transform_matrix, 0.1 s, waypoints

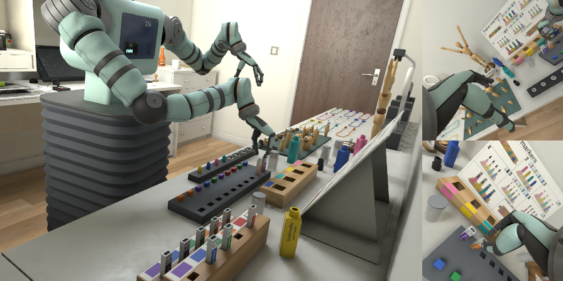R 523 40 93, 0 0 -100, 98 -18 0, 8, tips 13 25 104, 13 54 105, 5 36 62. L 359 332 266, 0 0 -100, -100 0 0, 81, tips 13 10 103, 18 -89 104, 3 -90 105. Base. Camera 722 -863 396, -36 89 -29, 91 40 10
right matrix: 0.179 0.984 -0.002 0.523 0.984 -0.179 0.001 0.040 0.000 -0.002 -1.000 0.093; gripper: 0.008; thumb: 0.013 0.025 0.104; index: 0.013 0.054 0.105; middle: 0.005 0.036 0.062
left matrix: 0.000 -1.000 0.000 0.359 -1.000 0.000 -0.003 0.332 0.003 0.000 -1.000 0.266; gripper: 0.081; thumb: 0.013 0.010 0.103; index: 0.018 -0.089 0.104; middle: 0.003 -0.090 0.105
base: 0.000 0.000 0.000

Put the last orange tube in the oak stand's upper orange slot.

right matrix: 0.179 0.984 -0.003 0.522 0.984 -0.179 0.001 0.039 0.000 -0.003 -1.000 0.088; gripper: 0.009; index: 0.014 0.055 0.105
left matrix: 0.000 -1.000 0.000 0.359 -1.000 0.000 -0.002 0.332 0.002 0.000 -1.000 0.266
base: 0.001 0.000 -0.001
